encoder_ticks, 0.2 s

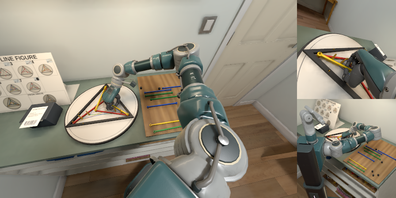R joints 93 56 -111 94 136 -57 -81, 486 -147 22, -3 11 -99, -13 98 11, 0, tips 17 35 106, 19 54 108, 7 44 66, -9 40 59, -21 38 54. Torso joints 624. Base. Head -45 51. Camera 107 -58 519, 44 -44 -78, -71 -71 0
3106,2683,785,3116,3599,1401,1130,0,17,35,106,19,54,108,7,44,66,-9,40,59,-21,38,54,624,0,0,2048,1537,2629

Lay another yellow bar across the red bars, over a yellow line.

3106,2683,785,3116,3599,1401,1130,2,17,32,106,19,57,108,6,44,66,-9,40,59,-20,38,54,624,0,0,2048,1538,2629
